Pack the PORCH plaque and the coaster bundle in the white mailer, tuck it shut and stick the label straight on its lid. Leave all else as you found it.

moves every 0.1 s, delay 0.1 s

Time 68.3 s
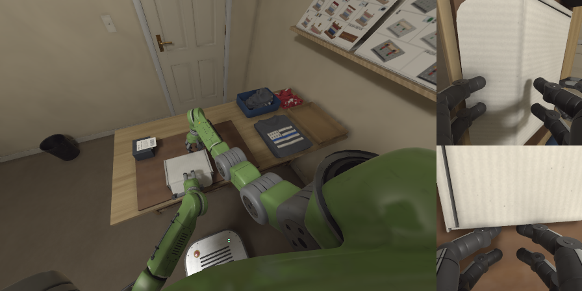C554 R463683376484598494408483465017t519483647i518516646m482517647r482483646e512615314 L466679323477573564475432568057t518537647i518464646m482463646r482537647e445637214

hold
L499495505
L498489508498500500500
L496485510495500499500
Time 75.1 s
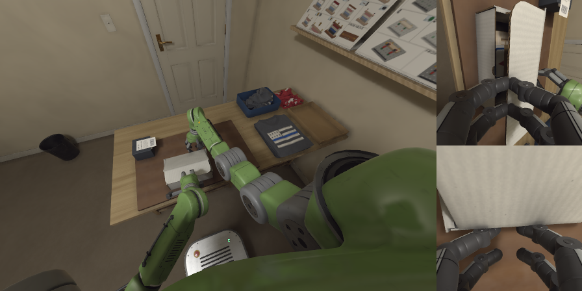C554 R463682377484599494408483465018t518483647i518516646m482517647r482483646e512615314 L468654318478576562474434571000t518505646i518495646m482494646r482503645e445630215

L497495510494500498500
Rt499500500i500501500 L499508504497500499500
L500516500
Rt500501500i500502500 L501522498t500497499i500505498m500504498r500499499
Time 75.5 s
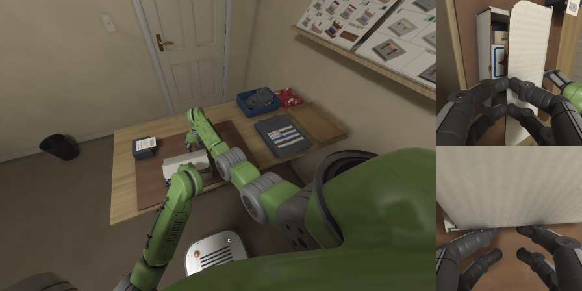C554 R463682377484599494408483465018t518483647i518517647m482517647r482483646e512615314 L467651321481583553472444578000t518505646i518494646m482493646r482503645e450627222

L501524498t500498499
Rt501500500 L500522500i500505498m500505498
L499519503i500505498m500505498
L499514504t500495498i500510496m500510496r500493497
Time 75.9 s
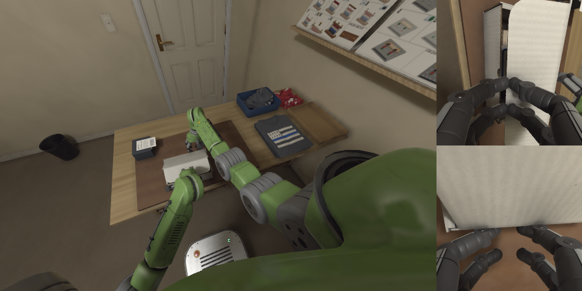C554 R463682377484599494408483465018t518483647i518517647m482517647r482483646e512615314 L467661321481583552472444578000t518506646i518493647m482492646r482505645e449630220

L499508503t500494497i500511494m500511495r500492496
Lt500493497i500513494m500513495r500490496
L500501501t500492497i500514493m500514494r500489495
Lt500491497i500516493m500516493r500488495
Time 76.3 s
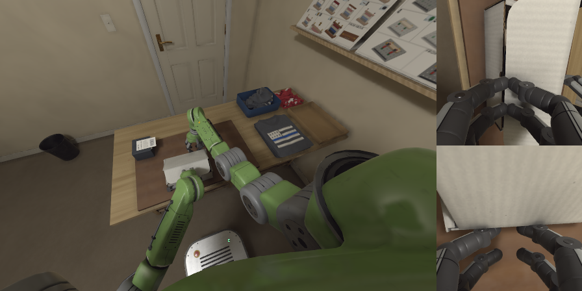C554 R463682377484599494408483465018t519483647i518517647m482517647r482483646e512615313 L467665322481583552472444578000t518504645i518493647m482492646r482504645e449631220

Lt500491496i500517492m500517492r500487494
Lt500490495i500518491m500519491r500486493
L500492498497500499500t500494497i500514493m500515493r500490495
L501478494490500497500t500509500i500497498m500498498r500507500
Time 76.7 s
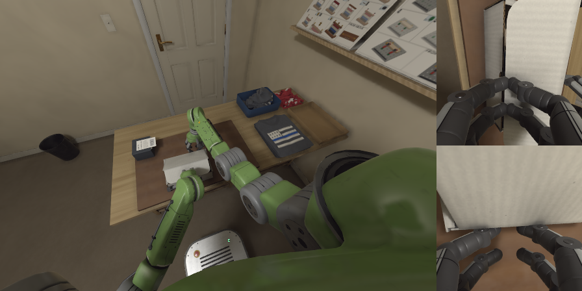C554 R463682377484599494408483465018t519483647i518517647m482517647r482483646e512615313 L467665322481583552472444578000t518504646i518493647m482492647r482503645e449631220

L502469493485500495500t500525501i500477500m500478500r500527501
L503467495483500494500t500527501i500469501m500471500r500533501
L502467498482500493500t500523500i500469501m500472500
L500466500481500493500t500512500i500485500m500486500r500514500
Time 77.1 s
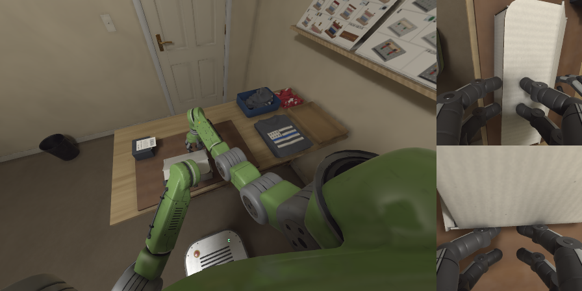C554 R463682376484599494408483465018t519483647i518517647m482517647r482483646e512615313 L467655319486592536469462587032t518525647i518477647m482476647r482523646e453625229

L496466512482500494500i500495500
Ri500502500 L490468532484500495500
L486475542487500495500i500501500m500501500
L486489539489499496500m500501500
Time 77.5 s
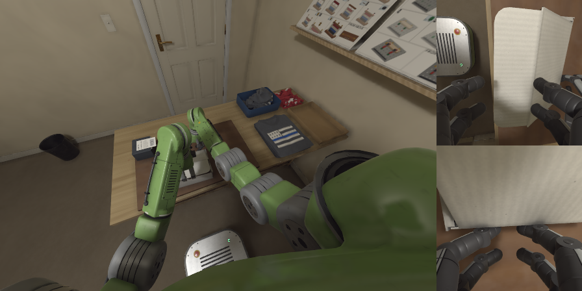C554 R463682376484598494408483465018t519483647i518517647m482517647r482483646e512616313 L466643323495599514467485593059t518537647i518462647m482462647r482536646e456608248

L489502528492500497500
Ri500499500 L494504513
L498502501500500500500
hold
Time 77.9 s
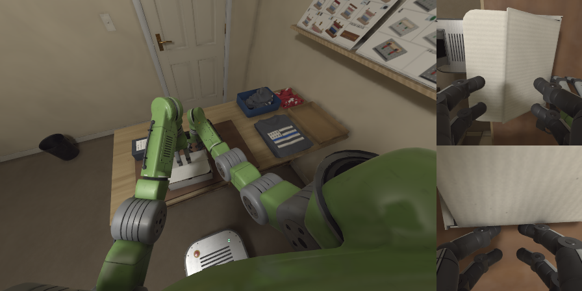C554 R463682375484598494408483465019t519483647i518518647m482517647r482483646e513616312 L461639337501600498466502594058t518537647i518463647m482463647r482537646e455599264

L501500498
hold
hold
L502514494
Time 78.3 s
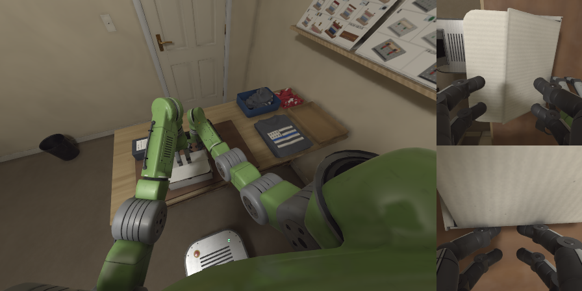C554 R463682376484598494408483465018t519483647i518517646m482517647r482483646e512616313 L461639337500600499466501594058t518537647i518463647m482463647r482537646e455600265

L504526487
L505530485
L504527487
L503523491
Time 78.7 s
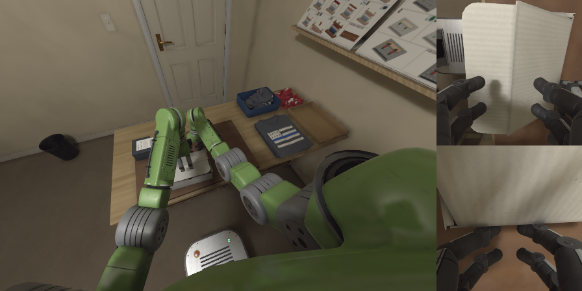C554 R463682376484598494408483465018t519483647i518517646m482517647r482483646e513616313 L462646334500600499466501594058t518537647i518463647m482463647r482537646e455607260

L501519495
L501519496
L501519495501501500500
L501516495507501503500
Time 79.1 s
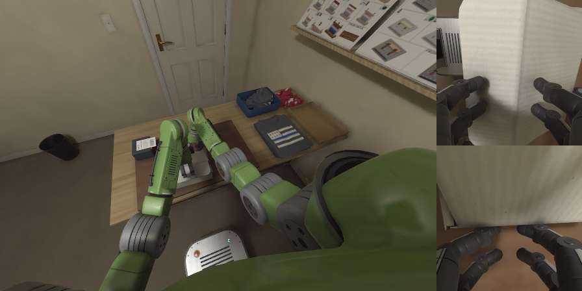C554 R463682376484598494408483465018t519483647i518517646m482517647r482483646e512616313 L463657331500600498466502594058t518537647i518463647m482463647r482537646e455613257

L501513496514500505500
L501510498515499505500
L500506501512500504500
L498503505507500502500m500502500
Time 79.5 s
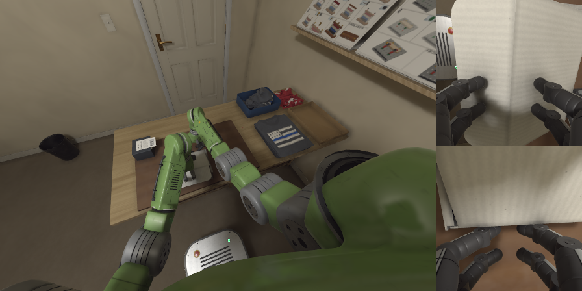C554 R463682376484598494408483465018t519483647i518517646m482517647r482483646e512616313 L463663330496599511467488593058t518537647i518463647m482462647r482537646e455622248

L497500508
L497498510499500500500
L496497511496500499500m500503500
L496499511495500498500
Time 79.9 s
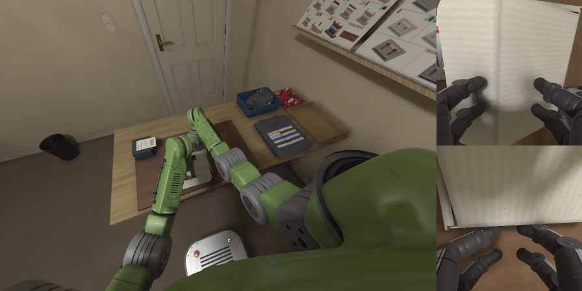C554 R463682376484598494408483465018t519483647i518517646m482517647r482483646e512615313 L462664334493598518467480592058t518537647i518463647m482462647r482537646e455623249

L496500510495500498500
L498501506
Lm500503500
Lm500502500
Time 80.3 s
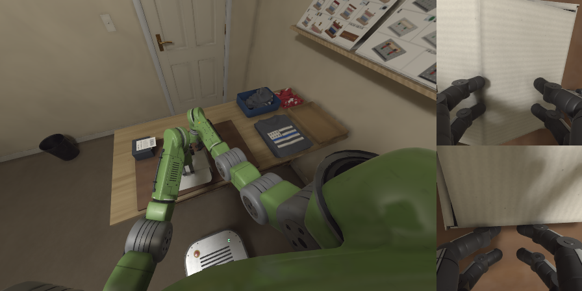C554 R463682376484598494408483465018t519483647i518517646m482517647r482483646e512616313 L461664338496599512467488593058t518537647i518463647m482463647r482537646e455620256

hold
hold
hold
L500487495503501501500t500495500i500505500m500501500r500495500
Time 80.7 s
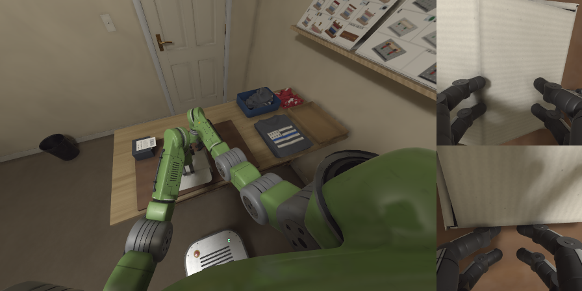C554 R463682376484598494408483465018t519483647i518517646m482517647r482483646e512616313 L461664338496599512467487593058t518537647i518463646m482463647r482537646e455621256

L500475490508503503500m500501500
L505474480513502504500t500495500i500505500m500499500r500495500
L511481470516501505500t500495500i500505500r500495500
L515489464517500506500t500495500i500505500r500495500
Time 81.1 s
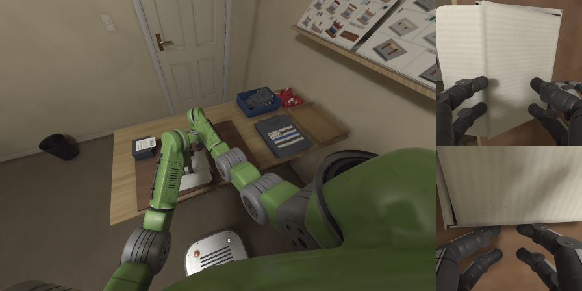C554 R463682376484598494408483465018t519483647i518517646m482517647r482483646e512616312 L462656334493597523470476592049t518532647i518468647m482464647r482533646e455621247

L516497462518499506500t500495500i500505500r500495500
L515506464518500506500t500495500i500505500r500495500
L514512467518500505500t500495500i500505500r500495500
L512515473518500505500t500495500i500505500r500495500
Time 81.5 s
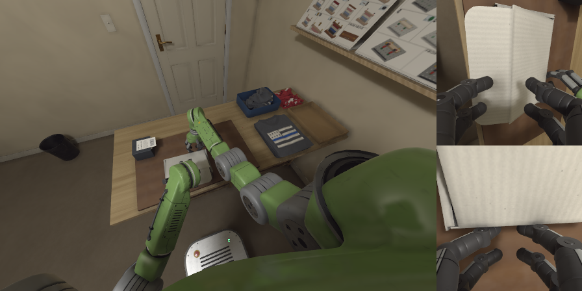C554 R463682376484598494408483465018t519483647i518517646m482517647r482483646e512615314 L468654320484587548473450582037t518526647i518473647m482463647r482527646e451629224

L510516478518500506500t500494500i500505500r500495500
L507515485518500506500t500495500i500505500r500495500
L504512492517500505500t500495500i500505500r500495500
L502506496511500503500t500495500i500505500r500495500
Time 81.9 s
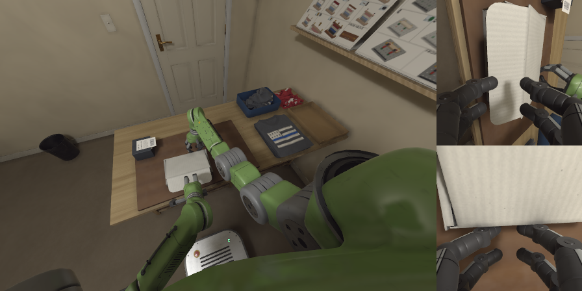C554 R463682376484598494408483465018t519483647i518517646m482517647r482483646e512615314 L472660311477569569479428566024t518519647i518479647m482463647r482521646e439632210

Lt500495500i500505500r500495500
Lt500495500i500505500r500495500
Lt500495500i500505500r500495500
Lt500495500i500505500r500495500
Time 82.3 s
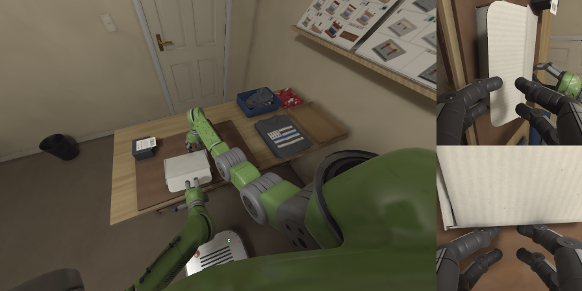C554 R463682376484598494408483465018t519483647i518517646m482517647r482483646e512615313 L472661311475561575481421558014t518514647i518484647m482463647r482516646e435633209

Lt500495500i500505500r500495500
Lt500495500i500505500r500495500
Lt500496500i500505500r500495500
Lt500497500i500505500r500495500
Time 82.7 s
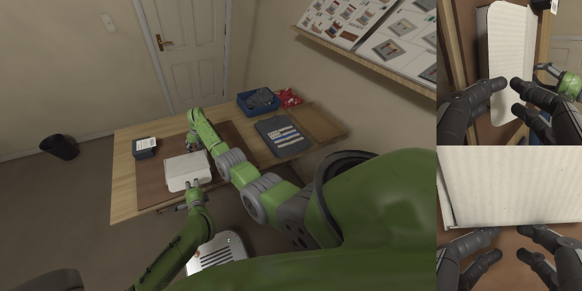C554 R463682376484598494408483465018t519483647i518517646m482517647r482483646e512615313 L472661311475561575481421558001t518507647i518490647m482463647r482510647e435633209

Lt500496498i500505498m500505499r500496498
L501502499t500498499i500503499m500502500r500498500
L501511498502501500500i500504499m500505500r500498500
L501520498504501501500t500499500m500504501r500499501
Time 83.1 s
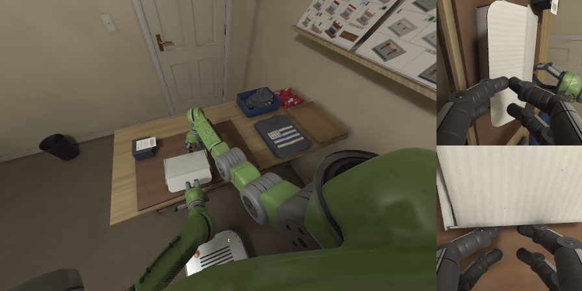C554 R463682376484598494408483465018t519483647i518517646m482517647r482483646e512615313 L472662311475561575481421558000t518505647i518492647m482466646r482505646e435633209

L501522498505500502500m500505500
L501519498504500501500m500505500
L501511498i500503499m500505500
L500504498501500500500m500505500
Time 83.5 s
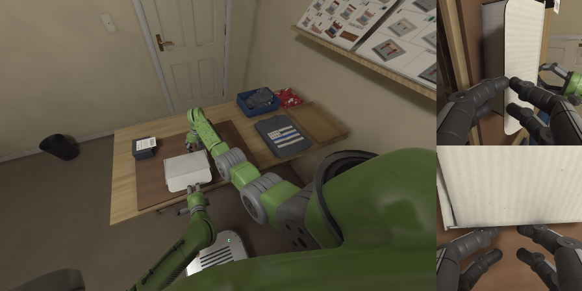C554 R463682376484598494408483465018t519483647i518517646m482517647r482483646e512615313 L473670310474556578483417554000t518506648i518493647m482470647r482504647e433635208

Lm500505500
Lm500505500
Lm500505500
Lm500505500
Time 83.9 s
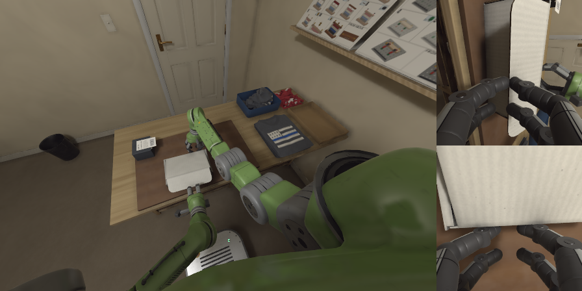C554 R463682376484598494408483465018t519483647i518517646m482517647r482483646e512615313 L472671310474556579483417553000t518506648i518493647m482476647r482504647e432635208

Lm500505500
Lm500505500
Lm500505500
Lm500505500
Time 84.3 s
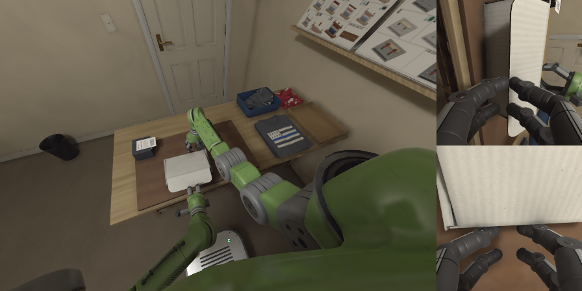C554 R463682376484598494408483465018t519483647i518517646m482517647r482483646e512615313 L472671310474556579483417553000t518506648i518493647m482481647r482504647e432635208

Lm500509500
Lm500509499
hold
hold
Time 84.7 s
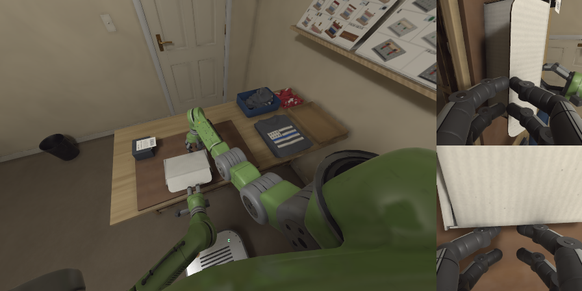C554 R463682376484598494408483465018t519483647i518517646m482517647r482483646e512615313 L472671310474556579483417553000t518506648i518493647m482489647r482504647e432635208

hold
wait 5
L500502503
L499504506
L498504506
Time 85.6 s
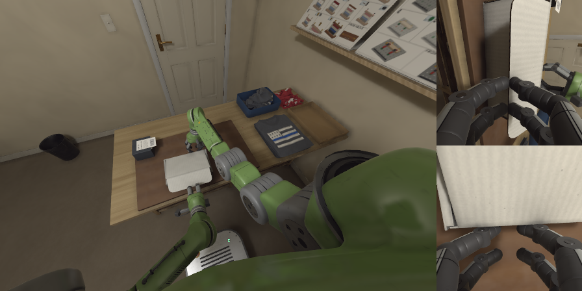C554 R463682376484598494408483465018t519483647i518517646m482517647r482483646e512615313 L472672311474556579482417553000t518506648i518493647m482491646r482505647e433635208

L499503505
L499501504501500501500
L500497504
L499488504499500499500
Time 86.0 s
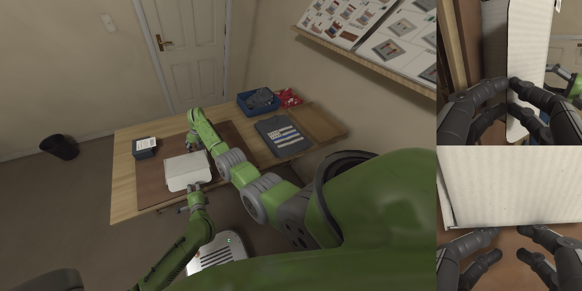C554 R463682376484598494408483465018t519483647i518517646m482517647r482483646e512615314 L471673313474555579483417552000t518506647i518492648m482491646r482505647e434636208

L499479506495500498500
L498474508492500498500
L498471509490500497500
L497470511488500496500
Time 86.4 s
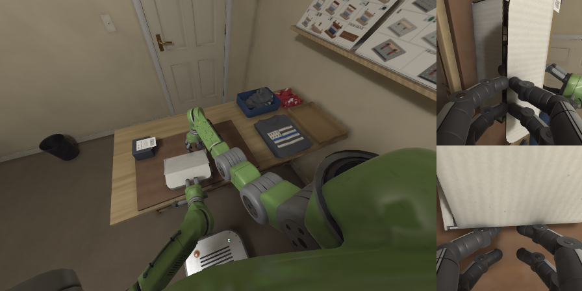C554 R463682376484598494408483465018t519483647i518517646m482517647r482483646e512615314 L470665316476562574481422559000t518506647i518492648m482491646r482505647e438635209

L497471512487500496500
L497476512487500497500
L497482511488500497500
L497493509491500497500
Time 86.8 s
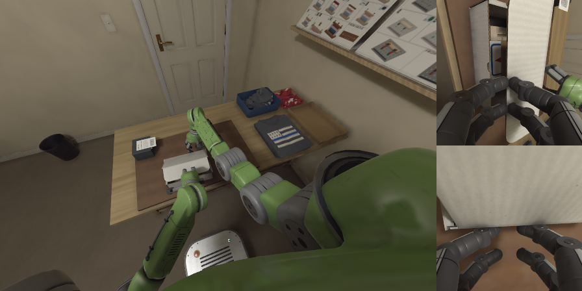C554 R463682376484598494408483465018t519483647i518517646m482517647r482483646e512615314 L469654320480576561476435573000t518506647i518492648m482492646r482505647e446632217

L498504506493500498500
L499513504495500499500
L500518501497500499500
L500520501
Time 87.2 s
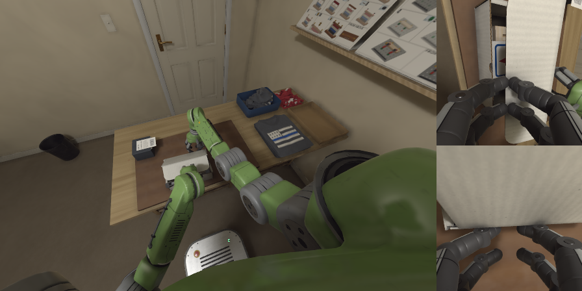C554 R463682376484598494408483465018t519483647i518517646m482517647r482483646e512615314 L468657323482582554474443578000t518506647i518492648m482491646r482505647e450631223

Ri500500501 L499521502
L499518504503500501500
L498515507506500502500
L497512509509500503500
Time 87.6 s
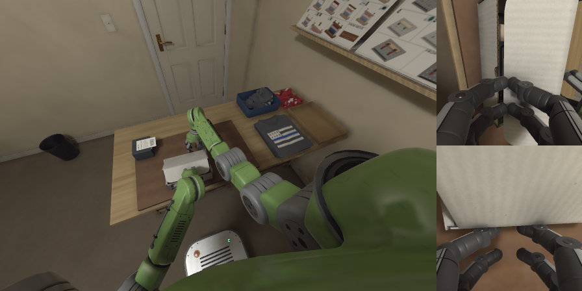C554 R463682376484598494408483465018t519483647i518517647m482517647r482483646e512615314 L468665324481581555475441577000t518504647i518492648m482491646r482505647e449634221

Ri500499500 L497511509512500504500
L497509509513500504500
Ri500499499 L497507508511501503500
L498504506507501502500
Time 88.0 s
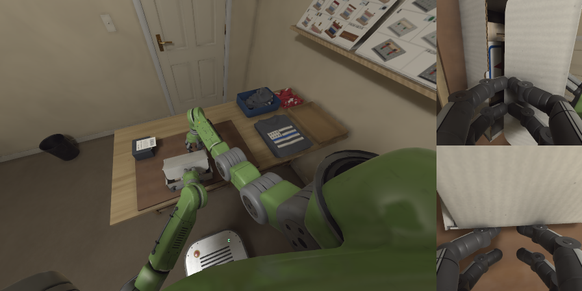C554 R463682376484598494408483465018t519483647i518517647m482517647r482483646e512615314 L467669328477571566478430568000t518504647i518492648m482491646r482505647e447636218

hold
L500500501
hold
hold
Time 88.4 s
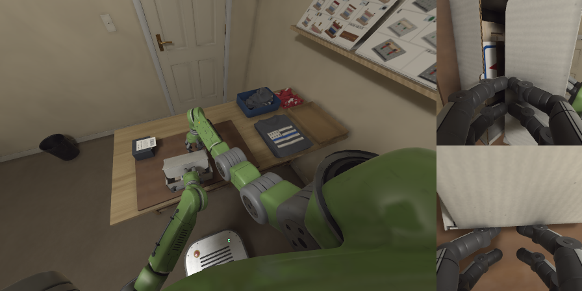C554 R463682376484598494408483465018t519483647i518517647m482517647r482483646e512615314 L466670329477567571480426564000t518504647i518492648m482492646r482505647e447637216

L501495496497500499500t500504500i500500499m500501500r500503500
L502491493495500498500t500509500i500495499m500495500r500508500
L503487492493500498500t500515500i500489499m500489500r500513500
Ri500500499 L503486493493500498500t500522500i500484499m500484500r500519499
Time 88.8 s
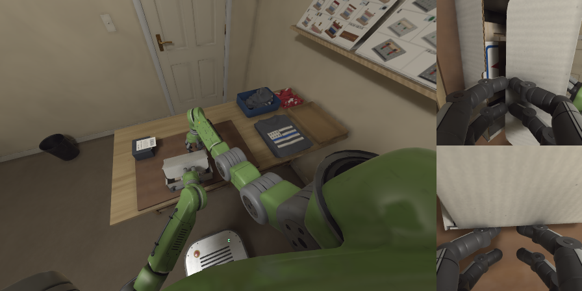C554 R463682376484598494408483465018t519483647i518517647m482517647r482483646e512615313 L466668328478570567478429567003t518508646i518490647m482490646r482509647e447637217

Ri500501500 L502485494491500497500t500527500i500482500m500482500r500525499
Ri500501500 L502485495489500497500t500530498i500481500m500481500r500528498
L501484498488500496500t500527498i500486500m500486500r500516500
Ri500500501 L500484500488500496500t501519498
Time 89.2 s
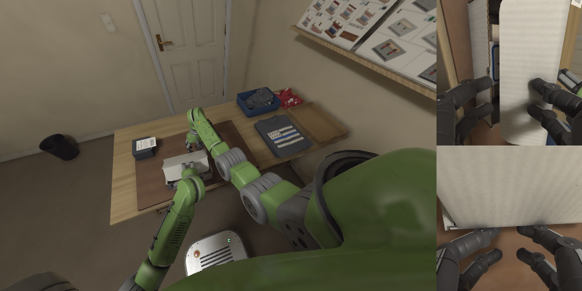C554 R463682376484598494408483465018t519483647i518517646m482517647r482483646e512615314 L467662325481580557475440576055t518540645i518469647m482469647r482535645e449634221

L498487502489500497500t500499501r500504501
L497489504490500497500t500489503r500503501
L496491505491500497500t500487503r500501501
Ri500499499 L496491506491500497500r500498501
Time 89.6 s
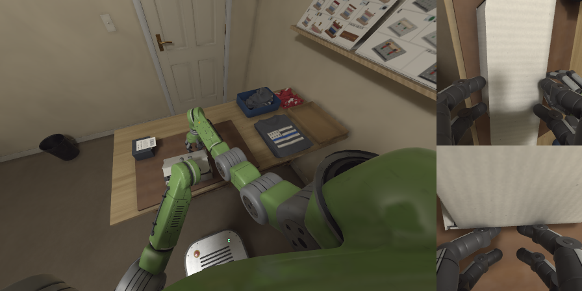C554 R463682376484598494408483465018t519483647i518517647m482517647r482483646e512615313 L466657326485588544473453584063t518542646i518463647m482464647r482540646e453631229

L495492506490500497500t500497500r500497500
L495492507489500497500r500497500
L494495507489500497500r500497500
L494497507489500497500
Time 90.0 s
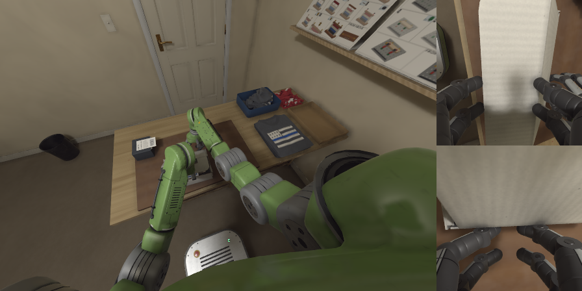C554 R463682376484598494408483465018t519483647i518517646m482517647r482483646e512616313 L464654329490595531471468590060t518536646i518461647m482461647r482538646e454626239

L493501507488499497500i500504500m500504500
Ri500499500 L493504508488499497500r500499501
L492507508489500497500t500504501i500507499m500507499
L493510508490500498500i500509499m500510499r500502501
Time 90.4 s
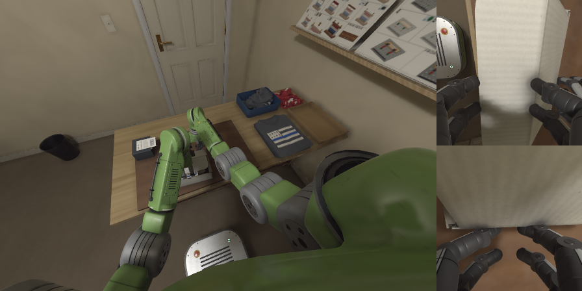C554 R463682377484599495408483466019t519483647i518518647m482517647r482483646e512615314 L463652332495599516470483594060t518532645i518456647m482456647r482533645e455619250

L494511506493499499500t500508502i500512499m500513499r500504502
Ri500498499 Lt500511503i500515499m500516499r500507502
Ri500498499 Lt500513503i500517499m500518499r500509503
Lt500515504i500519499m500520499r500510503
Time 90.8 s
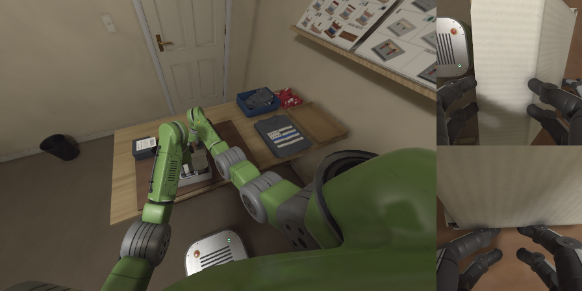C554 R463682378484599495407483466019t519483647i518518647m482517647r482483646e512615315 L463652333498599510469489595060t518529645i518454647m482453647r482531645e455616255

Rt500501500 L495510501t500516503i500521498m500522498r500511503
L496506497499500501500t501517503i500521498m500522498r500511503
L498502493501501502500t501517502i500521497m500522497r500511502
Ri500497498 L500500489503501502500t501515501i500519497m500520497r500509501
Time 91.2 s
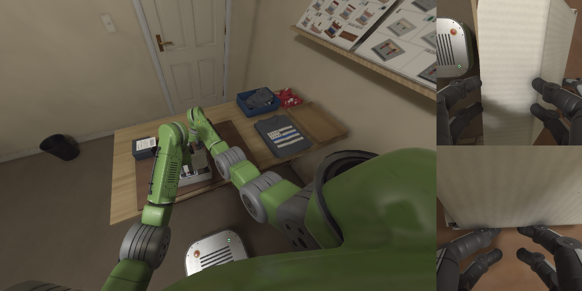C554 R463682378484599495407483467018t519483647i518517647m482517647r482483646e511615314 L463651331497599512470488595059t518537647i518462647m482462647r482538647e455616253

L501499487505500502500
Ri500498499 L502496485506500502500t500493499i500510498r500489499
L503493485507500502500t499473496i500520494m500520494r500465493
L503494489t499460489i500531486m500531485r500450482
